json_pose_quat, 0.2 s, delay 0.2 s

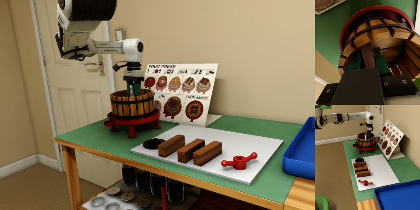R 797 336 145, -13 2 -99, -17 -99 0, 37. Base. Camera -77 -497 391, 76 61 -24, 61 -79 -7
{"arm": {"position": [0.797, 0.336, 0.145], "rotation": [0.005, -0.994, 0.084, 0.065], "gripper": 0.037}, "base": [0.000, 0.000, 0.000]}

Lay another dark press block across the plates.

{"arm": {"position": [0.793, 0.328, 0.234], "rotation": [0.004, -0.994, 0.084, 0.066], "gripper": 0.048}}
